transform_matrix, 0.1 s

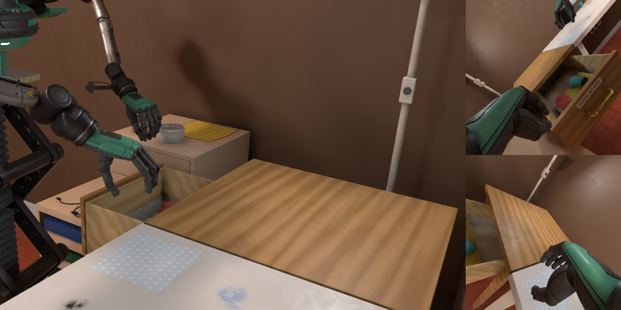R 486 -137 280, 18 10 -98, 85 48 20, 49, tips 15 15 124, 21 79 125, 4 79 125, -13 80 122, -28 82 109. L 283 309 234, 28 -6 -96, -83 48 -27, 9, tips 15 -35 124, 21 -59 125, 4 -59 125, -12 -60 122, -27 -62 109. Base. Camera 924 -935 670, -26 91 -33, 95 30 7
right matrix: -0.491 0.853 0.177 0.486 0.871 0.481 0.101 -0.137 0.001 0.203 -0.979 0.280; gripper: 0.049; thumb: 0.015 0.015 0.124; index: 0.021 0.079 0.125; middle: 0.004 0.079 0.125; ring: -0.013 0.080 0.122; little: -0.028 0.082 0.109
left matrix: -0.476 -0.834 0.279 0.283 -0.875 0.480 -0.057 0.309 -0.086 -0.272 -0.958 0.234; gripper: 0.009; thumb: 0.015 -0.035 0.124; index: 0.021 -0.059 0.125; middle: 0.004 -0.059 0.125; ring: -0.012 -0.060 0.122; little: -0.027 -0.062 0.109
base: 0.000 0.000 0.000

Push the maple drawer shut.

right matrix: -0.491 0.853 0.177 0.486 0.871 0.480 0.101 -0.137 0.001 0.204 -0.979 0.281; gripper: 0.050
left matrix: -0.465 -0.826 0.318 0.284 -0.883 0.460 -0.095 0.295 -0.068 -0.325 -0.943 0.232; gripper: 0.011; thumb: 0.015 -0.034 0.125; index: 0.021 -0.060 0.125; middle: 0.004 -0.060 0.125
